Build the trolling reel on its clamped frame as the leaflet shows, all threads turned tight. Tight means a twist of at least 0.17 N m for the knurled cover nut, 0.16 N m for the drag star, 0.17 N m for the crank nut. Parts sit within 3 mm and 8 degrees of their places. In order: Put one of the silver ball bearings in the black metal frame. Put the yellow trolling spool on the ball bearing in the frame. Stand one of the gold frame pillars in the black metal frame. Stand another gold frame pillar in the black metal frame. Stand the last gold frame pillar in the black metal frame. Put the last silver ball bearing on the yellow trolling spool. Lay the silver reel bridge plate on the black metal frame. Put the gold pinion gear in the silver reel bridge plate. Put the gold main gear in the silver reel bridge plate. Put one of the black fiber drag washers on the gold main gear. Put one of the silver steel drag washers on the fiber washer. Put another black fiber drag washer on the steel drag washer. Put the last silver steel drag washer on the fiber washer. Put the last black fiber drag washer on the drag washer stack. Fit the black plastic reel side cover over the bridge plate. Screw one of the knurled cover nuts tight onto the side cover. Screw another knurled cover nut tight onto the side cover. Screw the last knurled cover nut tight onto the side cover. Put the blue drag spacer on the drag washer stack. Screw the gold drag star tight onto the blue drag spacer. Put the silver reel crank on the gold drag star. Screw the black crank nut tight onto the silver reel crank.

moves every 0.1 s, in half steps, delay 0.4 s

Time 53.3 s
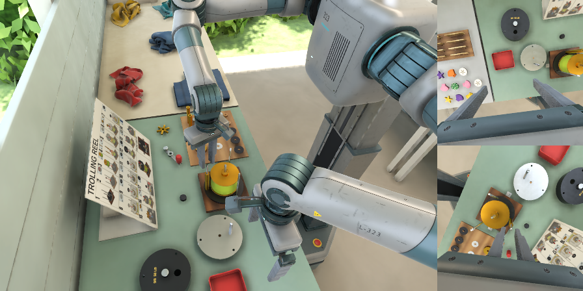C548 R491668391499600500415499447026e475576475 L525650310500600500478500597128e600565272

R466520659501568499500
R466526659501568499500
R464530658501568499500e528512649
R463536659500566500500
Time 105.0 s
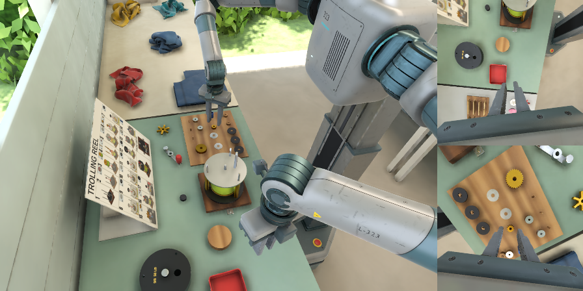C548 R498705473500600500410500543039e489596547 L525650310500600500589500546019e600568272

R501504501
R501512501
R501524501
R501532501
R501536501
R501532501
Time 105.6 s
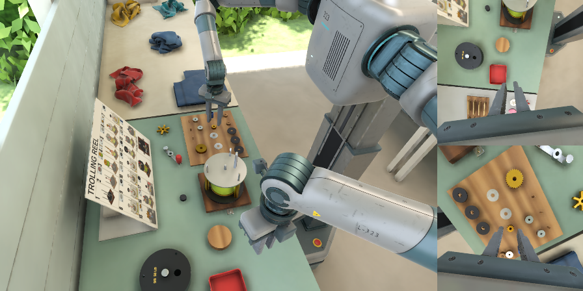C548 R498705473500600500410500543039e489596547 L525650311500600500589500546019e600568272

R501524501
R501514501501500501461
hold
hold
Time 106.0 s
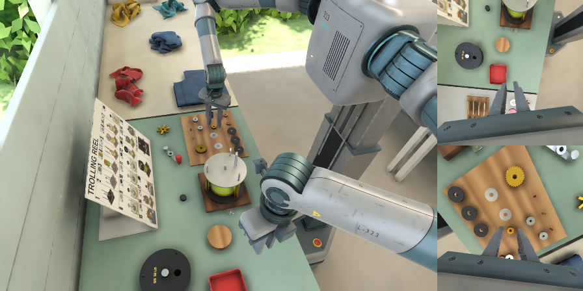C548 R498710473500600500410501543039e489600546 L525650311500600500589500546019e600568272

hold
hold
hold
hold
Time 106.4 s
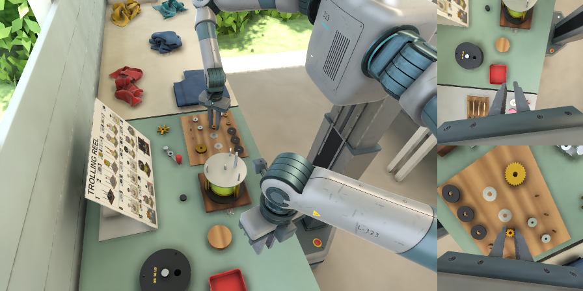C548 R498713473500600500410500543019e489601545 L525650311500600500589500546019e600568272

hold
R501500504
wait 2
R500488503
R500472500500502500500
R502450487e489470497
R505432473500504500500e482464484
R509416446500506500500e471462461
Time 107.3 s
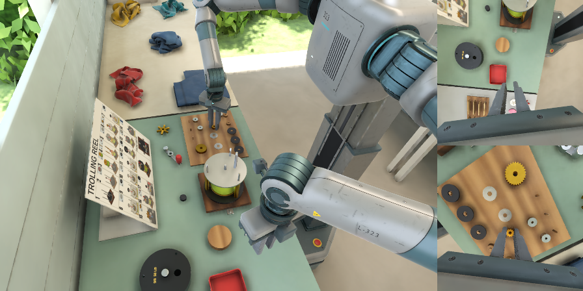C548 R498712473500600501410500543019e489601545 L525650311500600500589500546019e600568272

R511408422500508500500e463464439
R514406400500510500500e454466413
R516406384500512500500e450464395 L501500501
R516410376500512500500e452466382
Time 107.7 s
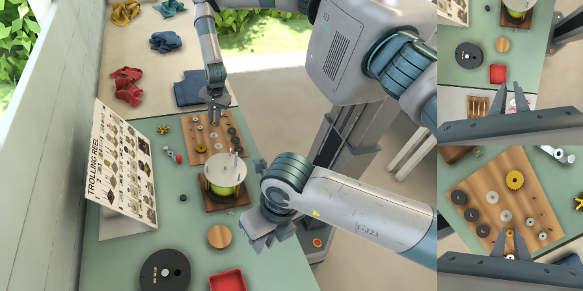C548 R498703470500600500411500545019e487596544 L525650311500600500589500546019e600569272

R517414372500512500500e456464372
R517420369500512500500e463468368
R520424366499512499500e472468362
R520430363499512499500e481474360
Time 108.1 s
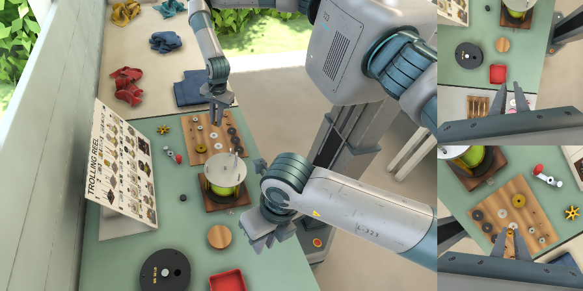C548 R500686449500600501414499552019e479591528 L525650310500600500589500546019e600569272

R520436360497512500500e488474361
R520444357499512501500e495478360
R520452357499512501500e505484356
R519468362499512501500e512492363
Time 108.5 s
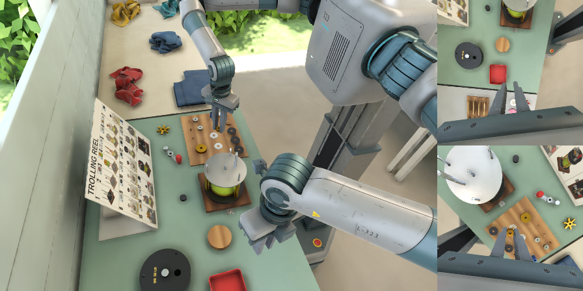C548 R502676430500600501418500557019e474585506 L525650310500600500589500546019e600569272

R517486372499510501500
R514510400497508500500
R511530428497506500500
R508536462
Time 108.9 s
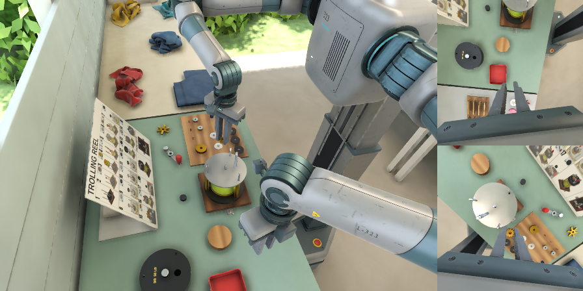C548 R505668406500600501422499562019e474582483 L525650310500600500589500546019e600569272

R503532483
R501520496
hold
hold
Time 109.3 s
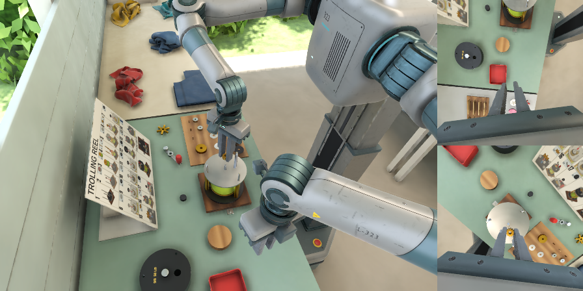C548 R507671392500600500424500565019e477586469 L525650310500600500589500546019e600568272

hold
hold
hold
hold
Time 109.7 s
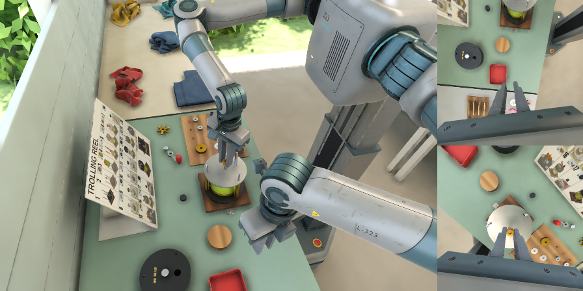C548 R507674391500600500424500565019e477587468 L525650311500600500589500546019e600568272

hold
hold
R501496504
hold
hold
R501498501
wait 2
R503500503
R503504503
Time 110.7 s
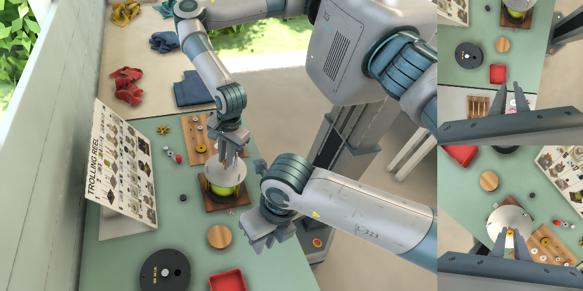C548 R507674391500600500424500565019e477587469 L525650311500600500589500546019e600568272

R504506501
R504508501
R501508501
R501508501
R501506501
R503506503
